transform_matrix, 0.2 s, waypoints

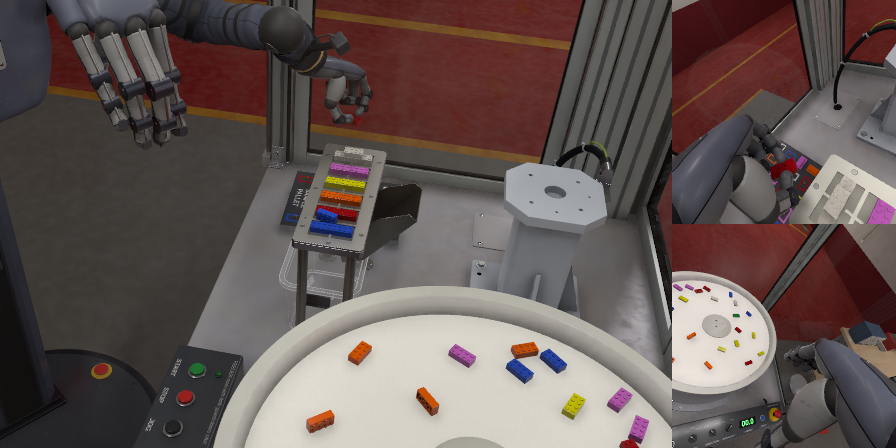R 610 -10 1381, 0 0 -100, 100 0 0, 96, tips 15 -12 123, 21 106 124, 4 106 125, -13 107 122, -28 104 102. L 326 558 1009, 32 5 -95, 12 -99 -1, 4, tips 18 -32 107, 18 -59 108, 6 -45 63, -10 -43 56, -22 -42 51. Base. Camera 1146 -297 1721, -55 56 -62, 68 73 6
right matrix: 0.000 1.000 -0.001 0.610 1.000 0.000 0.000 -0.010 0.000 -0.001 -1.000 1.381; gripper: 0.096; thumb: 0.015 -0.012 0.123; index: 0.021 0.106 0.124; middle: 0.004 0.106 0.125; ring: -0.013 0.107 0.122; little: -0.028 0.104 0.102
left matrix: 0.941 0.125 0.315 0.326 0.114 -0.992 0.052 0.558 0.319 -0.013 -0.948 1.009; gripper: 0.004; thumb: 0.018 -0.032 0.107; index: 0.018 -0.059 0.108; middle: 0.006 -0.045 0.063; ring: -0.010 -0.043 0.056; little: -0.022 -0.042 0.051
base: 0.000 0.000 0.000

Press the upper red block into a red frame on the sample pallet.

right matrix: -0.001 1.000 -0.001 0.610 1.000 0.001 0.000 -0.010 0.000 -0.001 -1.000 1.381
left matrix: 0.898 0.320 0.300 0.220 0.299 -0.947 0.117 0.618 0.322 -0.015 -0.947 0.952; gripper: 0.000; thumb: 0.018 -0.040 0.102; index: 0.019 -0.049 0.103; ring: -0.010 -0.042 0.056
